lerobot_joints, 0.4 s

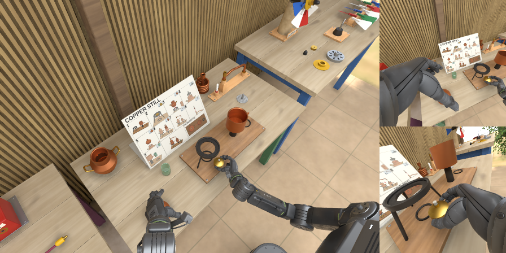R joints 18 2 -28 100 -43 -77 123, 606 -127 55, 83 19 -52, 22 -98 -1, 44, tips 12 9 104, 20 66 106, 4 66 106, -9 36 47, -18 35 43. L joints 92 60 -53 101 93 -81 54, 523 223 381, 0 -53 -85, -100 0 0, 81, tips 13 10 103, 18 -89 104, 3 -89 105, -11 -90 102, -24 -88 86. Torso joints 582. Base. Camera 322 331 1099, 42 -39 -82, -68 -73 0
{"right_j1.pos": 18.4, "right_j2.pos": 1.6, "right_j3.pos": -27.8, "right_j4.pos": 100.3, "right_j5.pos": -42.7, "right_j6.pos": -76.5, "right_j7.pos": 123.5, "right_grip.pos": 55, "right_thumb_x.pos": 12.3, "right_thumb_y.pos": 8.9, "right_thumb_z.pos": 104.3, "right_index_x.pos": 19.9, "right_index_y.pos": 65.9, "right_index_z.pos": 105.7, "right_middle_x.pos": 4.4, "right_middle_y.pos": 65.7, "right_middle_z.pos": 105.6, "right_ring_x.pos": -8.9, "right_ring_y.pos": 36.3, "right_ring_z.pos": 46.9, "right_little_x.pos": -18.4, "right_little_y.pos": 35.2, "right_little_z.pos": 43.1, "left_j1.pos": 91.7, "left_j2.pos": 60.2, "left_j3.pos": -52.8, "left_j4.pos": 101.5, "left_j5.pos": 92.7, "left_j6.pos": -80.8, "left_j7.pos": 53.7, "left_grip.pos": 100, "left_thumb_x.pos": 12.6, "left_thumb_y.pos": 10.3, "left_thumb_z.pos": 103.3, "left_index_x.pos": 17.7, "left_index_y.pos": -89.0, "left_index_z.pos": 104.3, "left_middle_x.pos": 3.3, "left_middle_y.pos": -89.5, "left_middle_z.pos": 105.3, "left_ring_x.pos": -10.6, "left_ring_y.pos": -90.1, "left_ring_z.pos": 102.1, "left_little_x.pos": -23.6, "left_little_y.pos": -87.9, "left_little_z.pos": 85.7, "t1.pos": 582.4, "forward.pos": 0.0, "left.pos": 0.0, "turn_left.pos": 0.0}

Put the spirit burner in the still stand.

{"right_j1.pos": 18.5, "right_j2.pos": 1.1, "right_j3.pos": -27.7, "right_j4.pos": 98.4, "right_j5.pos": -43.5, "right_j6.pos": -75.1, "right_j7.pos": 124.7, "right_grip.pos": 37, "right_thumb_x.pos": 13.1, "right_thumb_y.pos": 24.8, "right_thumb_z.pos": 101.8, "right_index_x.pos": 19.4, "right_index_y.pos": 58.0, "right_index_z.pos": 104.9, "right_middle_x.pos": 4.3, "right_middle_y.pos": 57.8, "right_middle_z.pos": 103.9, "right_ring_x.pos": -9.1, "right_ring_y.pos": 36.5, "right_ring_z.pos": 46.8, "right_little_x.pos": -18.1, "right_little_y.pos": 35.2, "right_little_z.pos": 43.1, "left_j1.pos": 91.7, "left_j2.pos": 60.3, "left_j3.pos": -52.8, "left_j4.pos": 101.5, "left_j5.pos": 92.8, "left_j6.pos": -80.8, "left_j7.pos": 53.7, "left_grip.pos": 100, "left_thumb_x.pos": 12.6, "left_thumb_y.pos": 10.3, "left_thumb_z.pos": 103.3, "left_index_x.pos": 17.8, "left_index_y.pos": -89.0, "left_index_z.pos": 104.3, "left_middle_x.pos": 3.3, "left_middle_y.pos": -89.5, "left_middle_z.pos": 105.3, "left_ring_x.pos": -10.6, "left_ring_y.pos": -90.1, "left_ring_z.pos": 102.1, "left_little_x.pos": -23.7, "left_little_y.pos": -87.9, "left_little_z.pos": 85.8, "t1.pos": 582.4, "forward.pos": 0.2, "left.pos": -0.2, "turn_left.pos": 0.0}
